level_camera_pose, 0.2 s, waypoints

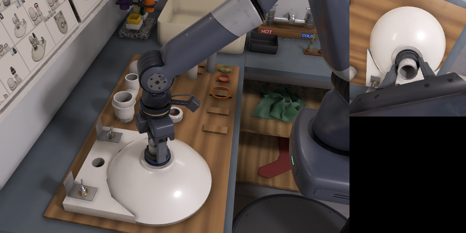R -33 608 588, 0 100 0, 37 0 -93, 53. Base. Camera 1494, 1 65 76, 100 -2 0
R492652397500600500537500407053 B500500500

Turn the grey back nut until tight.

R492652397500600500537500407045
